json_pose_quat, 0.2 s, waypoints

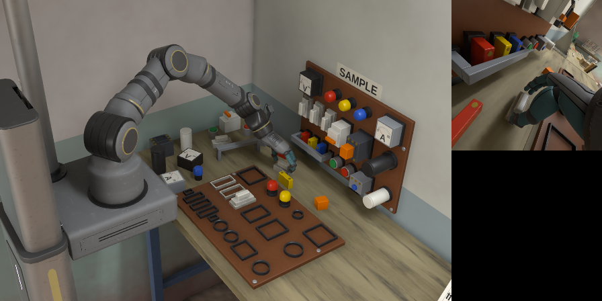R 601 14 35, 26 4 -97, 15 -99 0, 57, tips 12 4 105, 17 74 105, 4 75 105. Base. Camera -361 -1138 1081, 45 70 -56, 84 -54 0
{"arm": {"position": [0.601, 0.014, 0.035], "rotation": [0.010, -0.989, -0.073, -0.130], "gripper": 0.057, "thumb": [0.012, 0.004, 0.105], "index": [0.017, 0.074, 0.105], "middle": [0.004, 0.075, 0.105]}, "base": [0.000, 0.000, 0.000]}

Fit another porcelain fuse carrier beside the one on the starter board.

{"arm": {"position": [0.600, 0.014, 0.045], "rotation": [0.012, -0.989, -0.075, -0.128], "middle": [0.004, 0.074, 0.105]}}
